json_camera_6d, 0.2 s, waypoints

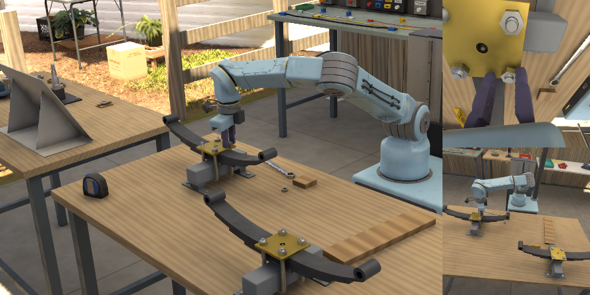R 29 -22 1928, 7 92 37, 54 -35 76, 25. Camera 824, -7 -93 -37
{"arm": {"position": [0.029, -0.022, 1.928], "rotation": [-0.838, -0.148, 0.525, 0.541, -0.350, 0.765], "gripper": 0.025}}

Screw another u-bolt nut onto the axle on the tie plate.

{"arm": {"position": [0.029, -0.022, 1.928], "rotation": [-0.838, -0.149, 0.526, 0.542, -0.348, 0.765], "gripper": 0.025}}
